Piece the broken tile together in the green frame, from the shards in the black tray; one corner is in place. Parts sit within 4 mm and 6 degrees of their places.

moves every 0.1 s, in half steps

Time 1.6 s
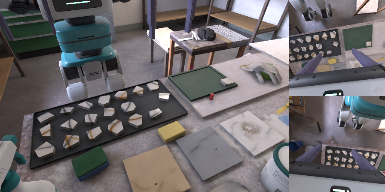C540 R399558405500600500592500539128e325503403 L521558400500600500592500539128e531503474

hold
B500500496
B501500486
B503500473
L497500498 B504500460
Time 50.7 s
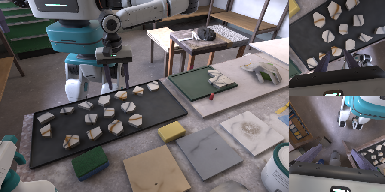C540 R349558420500600500598500480128e288503461 L468613397501600500400501492058e535536426

L418524468498510503500e441486415
L442524476498508503500e451494444
L465518484
L482506491499502502500
hold
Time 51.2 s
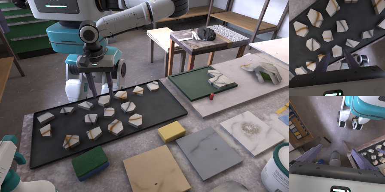C540 R349558420500600500598500480128e288504461 L454618391500600500400500498058e524534411

L498502499
L501502498
hold
hold
hold
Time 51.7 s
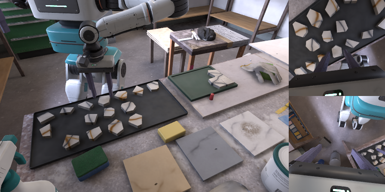C540 R350558420500600500598500480128e288504461 L454618391500600500400500498058e524534411

L500510500
L499520502
L500524500
L500524500
L500518500
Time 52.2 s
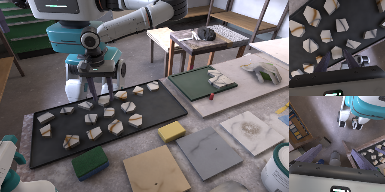C540 R350558420500600500598500480128e288504461 L454624391500600500400500498058e524536411

L500510500
L500504500
hold
L500500500500500500483
hold
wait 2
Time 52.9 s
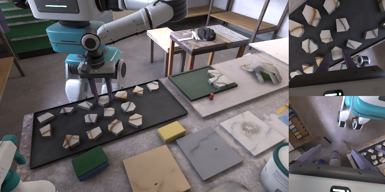C540 R350558420500600500598500480128e288504461 L454625391500600500400500498048e524537410

hold
hold
L500500500500500500495
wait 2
L500478500
L502458501
L509448504501504498500
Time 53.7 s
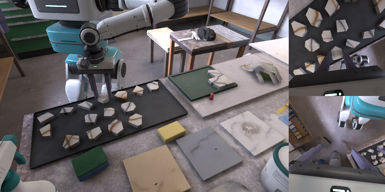C540 R350558420500600500598500480128e288504461 L454619391500600500400500498046e524535411

L522450507501508498500
L554462516500514500500
L588476527500522500500
L616488536500530500500e573520625
L629496540501534498500
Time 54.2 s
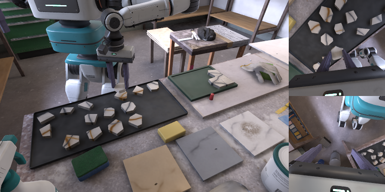C540 R350558420500600500598500480128e288504461 L475611398499600499402499518046e539536432

L633500542501536498500
L634502543501536498500
L634500543501536498500
L637500543501536496500e493536634
L637500543501536496500e482534615
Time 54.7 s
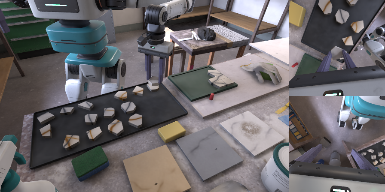C540 R350558420500600500598500480128e288503461 L508611408499600499412500547046e545547474

L636500542501536498500e478520596
L638500541501536498500e478508574
L638502541501536498500e480502559
L637504543501536496500e483500544
L634506541501536496500e488500528
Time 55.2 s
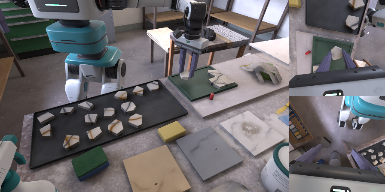C540 R350558420500600500598500480128e288503461 L545612420499600500433500574046e539551495

L624508537501532498500e496496509
L610510530501528498500e501490503
L586510523501522496500e503494495
L561508516501516496500
L536506507499510497500
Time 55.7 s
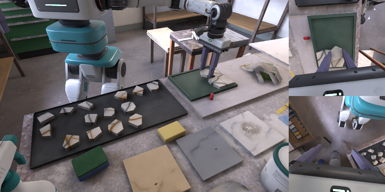C540 R350558420500600500598500480128e288503461 L571614428500600500452500588046e539550496

L519504503
hold
L503500499
hold
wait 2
L498502499
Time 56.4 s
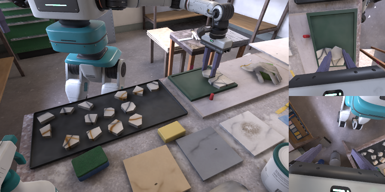C540 R350558420500600500598500480128e288503461 L573615428500600500454501589046e539549495

L498506499500502500500
L499510497
L501510498
L503510499
L503510499
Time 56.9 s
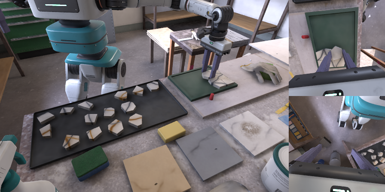C540 R350558420500600500598500480128e288503461 L573618428500600500454500589046e539550495

L503508499
L503506499
L502504501500500500510
L500502500500500500505
hold
